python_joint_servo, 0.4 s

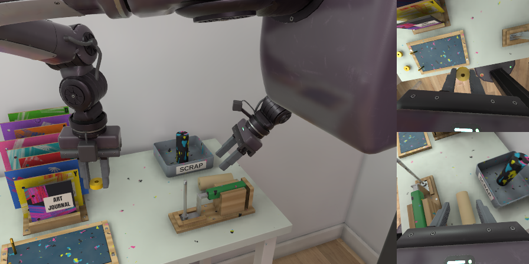R joints 37 40 -76 79 -28 0 38, 492 -77 900, 26 61 -75, 92 -39 0, 56. L joints 74 62 -101 105 -67 -14 107, 407 292 1001, 0 0 -100, -40 -92 0, 27. Torso joints 944. Base. Camera -221 408 1458, 76 -43 -48, -48 -88 3
right.servo_j([0.654, 0.705, -1.328, 1.372, -0.486, -0.004, 0.668])
right.gripper.move(0.056)
left.servo_j([1.290, 1.086, -1.768, 1.831, -1.168, -0.240, 1.870])
left.gripper.move(0.027)
torso.move(0.944)
base.move(0.000, 0.000, 0.000)

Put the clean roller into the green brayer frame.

right.servo_j([0.713, 0.687, -1.373, 1.222, -0.566, 0.219, 0.515])
left.servo_j([1.290, 1.087, -1.768, 1.833, -1.168, -0.241, 1.871])
left.gripper.move(0.000)
